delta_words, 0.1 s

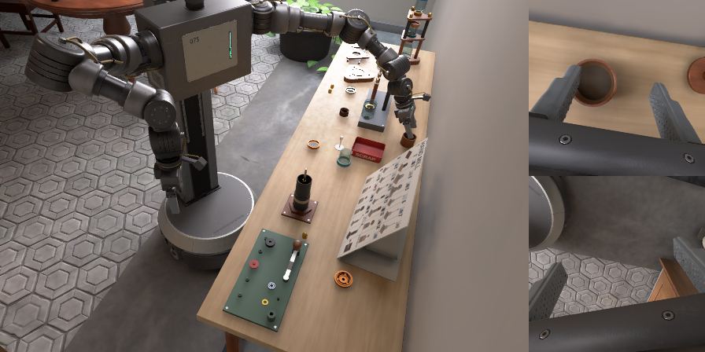R -229 802 726, 0 100 0, 10 0 -100, 110. L 657 951 1253, 44 87 -22, -44 -1 -90, 71. Base. Camera 1764, 2 70 71, 100 -3 0

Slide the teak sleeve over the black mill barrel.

R right 0 L right 12 down 10 away 20 tipaway 0
